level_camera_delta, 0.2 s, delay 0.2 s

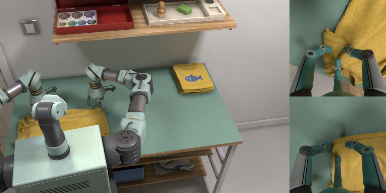R -239 1170 1113, 1 100 0, -35 0 -94, 45, tips 0 -31 147, 27 15 147, -26 15 147. L -527 1167 1061, -1 100 0, 94 1 -35, 36, tips 0 26 146, 23 -13 147, -22 -13 146. Base. Camera 1993, 1 70 71, 100 -1 0

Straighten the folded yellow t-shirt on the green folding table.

R499518500500500500499t500500500i500500500m500500500 L499516501499500500500i500500500m500500500
